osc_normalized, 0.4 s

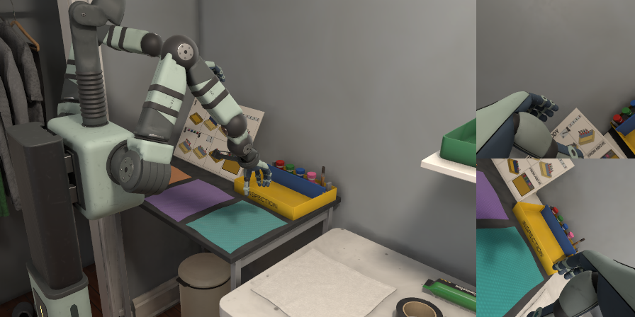R 441 -201 164, 0 0 -100, 96 27 0, 70, tips 13 -3 104, 17 79 107, 3 81 105, -10 81 102. L 507 76 421, 41 -1 -91, -90 -12 -41, 65, tips 13 -2 105, 18 -80 106, 3 -80 105, -11 -81 102. Base. Camera -388 -1096 757, 60 70 -38, 76 -65 0

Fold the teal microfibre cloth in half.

[0.002, 0.002, -0.133, 0.000, 0.000, 0.000, -0.70, 0.000, 0.012, 0.000, -0.001, -0.002, -0.005, 0.000, -0.010, 0.000, -0.003, -0.012, 0.000, -0.072, -0.114, -0.383, 0.057, 0.257, -0.199, -0.60, 0.000, 0.010, 0.000, 0.000, 0.002, 0.000, 0.000, 0.000, 0.000, 0.000, 0.011, 0.000, 0.000, 0.000, 0.000]
